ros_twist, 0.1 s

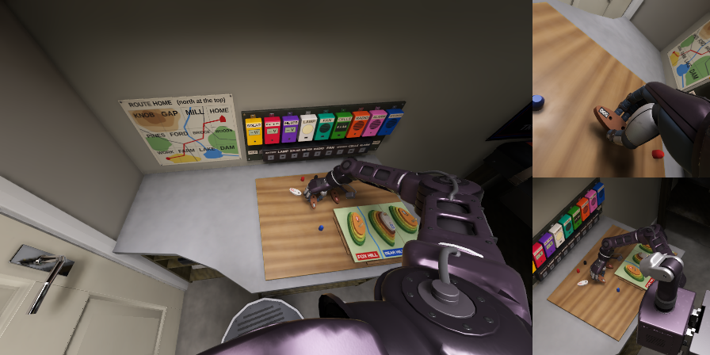R 451 -328 64, 0 0 -100, 35 94 0, 22, tips 13 20 104, 18 55 105, 3 55 105, -11 49 102, -24 50 92. Base. Head -17 50. Camera 124 -26 683, 62 -19 -77, -29 -96 0

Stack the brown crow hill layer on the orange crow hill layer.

twist: {linear: {x: -0.046, y: -0.074, z: 0.019}, angular: {x: 0.01, y: 0.01, z: -0.71}}
gripper: {position: 0.007}
thumb: {thumb_x: 0.000, thumb_y: 0.000, thumb_z: 0.000}
index: {index_x: 0.000, index_y: 0.000, index_z: 0.000}
middle: {middle_x: 0.000, middle_y: 0.000, middle_z: 0.000}
ring: {ring_x: 0.000, ring_y: 0.000, ring_z: 0.000}
little: {little_x: 0.000, little_y: 0.000, little_z: 0.000}
cmd_vel: {linear: {x: 0.000, y: 0.000}, angular: {z: 0.00}}
head: {pan: 0.00, tilt: 0.00}
